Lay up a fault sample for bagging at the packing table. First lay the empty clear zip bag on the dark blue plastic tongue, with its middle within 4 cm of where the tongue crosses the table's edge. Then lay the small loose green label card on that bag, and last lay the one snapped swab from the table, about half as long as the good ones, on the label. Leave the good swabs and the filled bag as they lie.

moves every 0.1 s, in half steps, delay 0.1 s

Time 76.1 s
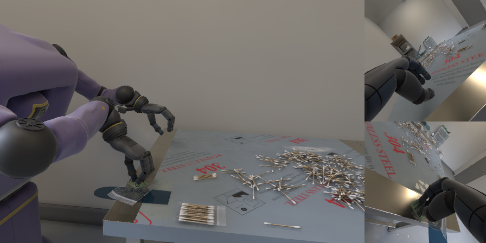C514 R475582410502600495591496459001t517533605i526550606m507550606e441540347 L490568480545588487415547525021t517478605i526442607m507441607e409552554

R498474499t500496501i500502501m500502501e507480499
R498478499e509478500
R498488499
Rt500497501
hold
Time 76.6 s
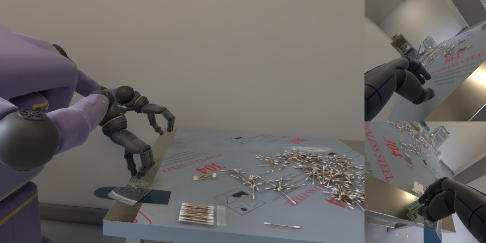C514 R475579410502600495591496459006t517530606i526551607m507551607e442537347 L490568480545588487415547525021t517478605i526442607m507441607e409552554

Rt500498500i500501500m500501500
R498486499t500487500i500513500m500513500e503488499
R498470499t500479500i500521500m500519500e508466497
R503452493504492495500m500517500e509444480
R512440484510482492500m500510500e503436455
R521440472514476489500e489450433
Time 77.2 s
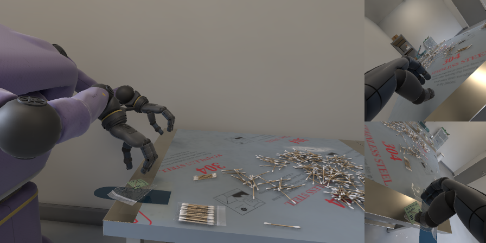C514 R476573410504600496592495461040t517513606i526568607m507568607e444530345 L490568481545588487415547525021t517478605i526442607m507441607e408552554

R529448465514474489500e477470426
R534458465514474489500e469490429
R534464465513476491500e468502437
R528470469510482492500e471502449
R522474475509486491500e476498460
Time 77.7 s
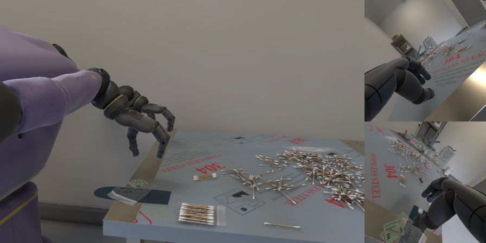C514 R485560401513598512598489483048t517508606i526572607m507572607e436522324 L490568480545588487415547525021t517478605i526442607m507441607e408552554

R514482484505490494500
hold
R499496497
hold
hold
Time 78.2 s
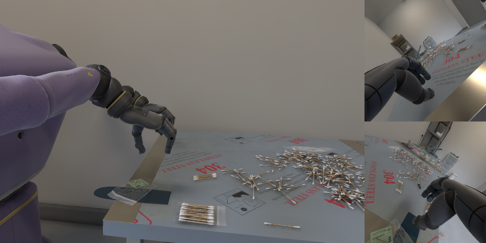C514 R488557398516598515598486489048t517508606i526572607m507572607e434522321 L490568480545588487415547525021t517478605i526442607m507441607e409552554

hold
hold
hold
hold
hold
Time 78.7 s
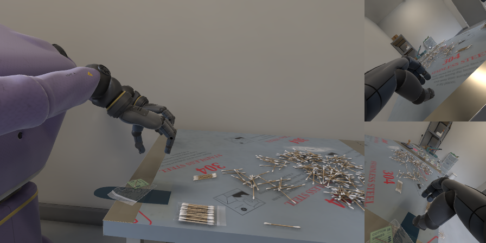C514 R488557398516598515598486488048t517508606i526572607m507572607e434522321 L490568480545588487415547525021t517478605i526442607m507441607e409552554

hold
hold
hold
hold
hold
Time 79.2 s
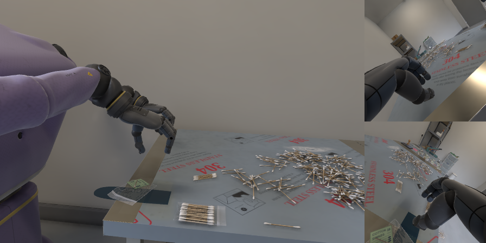C514 R488557398516598515598486488048t517508606i526572607m507572607e434522321 L490568480545588487415547525021t517478605i526442607m507441607e409552554

done
